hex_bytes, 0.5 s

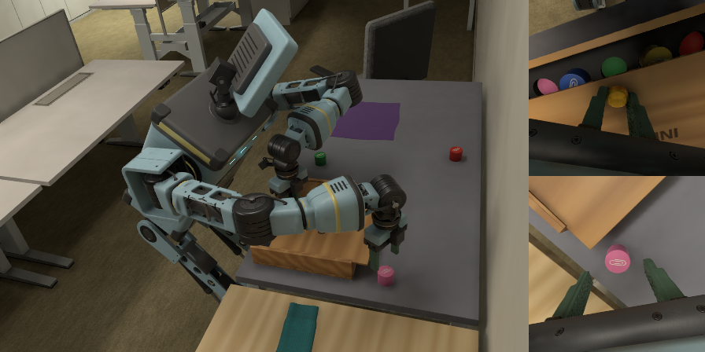R 190 930 903, -1 100 1, 76 0 65, 70. L -39 932 1149, 1 100 0, 76 0 65, 27. Base. Camera 1017, -8 57 82, 99 13 0

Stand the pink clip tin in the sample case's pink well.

7FB8058958008008005C380C806800800800800D9D800800800
